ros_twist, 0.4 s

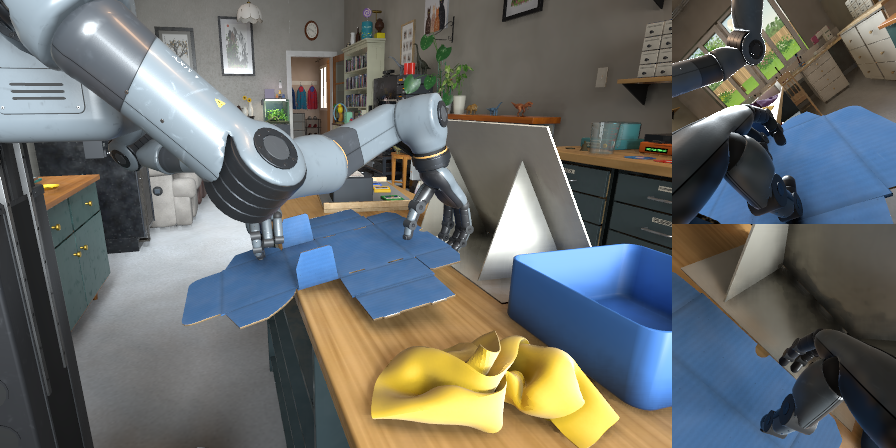R 613 -73 857, -33 -3 -94, 94 9 -33, 68, tips 17 6 124, 27 89 125, 6 92 125, -16 90 121. L 314 24 810, 1 -44 -90, -2 90 -44, 25, tips 17 -18 108, 27 -75 109, 6 -44 75, -13 -40 67. Base. Camera 250 -754 1096, 25 93 -27, 96 -27 -1

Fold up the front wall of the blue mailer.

right_twist: {linear: {x: 0.003, y: 0.001, z: -0.024}, angular: {x: -0.02, y: 0.13, z: -0.02}}
right_gripper: {position: 0.055}
right_thumb: {thumb_x: 0.000, thumb_y: 0.014, thumb_z: 0.001}
right_index: {index_x: -0.001, index_y: -0.006, index_z: 0.001}
right_middle: {middle_x: 0.000, middle_y: -0.004, middle_z: 0.000}
right_ring: {ring_x: 0.000, ring_y: 0.000, ring_z: 0.000}
left_twist: {linear: {x: -0.001, y: 0.000, z: -0.021}, angular: {x: 0.00, y: 0.00, z: 0.00}}
left_gripper: {position: 0.025}
left_thumb: {thumb_x: 0.000, thumb_y: 0.000, thumb_z: 0.000}
left_index: {index_x: 0.000, index_y: 0.000, index_z: 0.000}
left_middle: {middle_x: 0.000, middle_y: 0.000, middle_z: 0.000}
left_ring: {ring_x: 0.000, ring_y: 0.000, ring_z: 0.000}
cmd_vel: {linear: {x: 0.000, y: 0.000}, angular: {z: 0.000}}
